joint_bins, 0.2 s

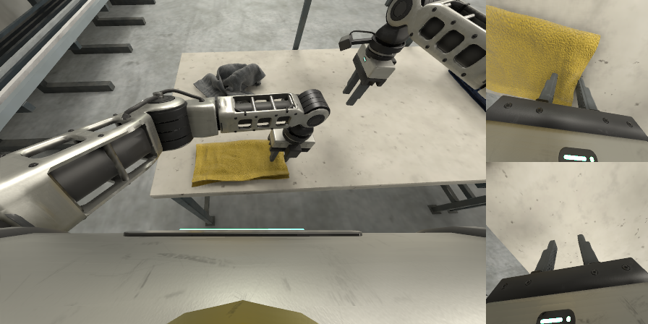R joints 71 49 -66 77 76 -96 -60, 518 -328 932, 0 0 -100, 100 -9 0, 41. L joints 63 -12 -89 69 63 -94 85, 362 -117 819, -1 13 -99, 6 -99 -13, 36. Torso joints 422. Base. Head 0 62. Camera 104 0 1276, 47 0 -88, 0 -100 0

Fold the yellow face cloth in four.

128 128 128 128 128 128 128 95 128 127 127 126 128 126 128 82 128 128 128 128 128 128
